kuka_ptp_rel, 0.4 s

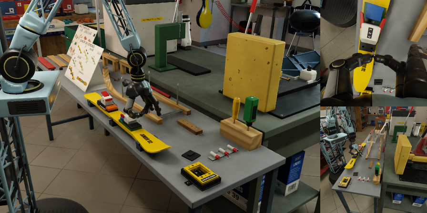R joints -5 28 -7 131 9 21 -44, 538 -12 107, 0 0 -100, 83 56 0, 3, tips 0 -16 158, 30 106 172, 0 11 160, -30 95 176. Torso joints 555. Base. Camera 432 -1310 722, 14 91 -40, 99 -16 0

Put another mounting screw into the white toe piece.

PTP_REL {A1 0.21, A2 -0.03, A3 0.11, A4 0.40, A5 0.04, A6 -0.41, A7 -0.17}
GRIP(0.0)
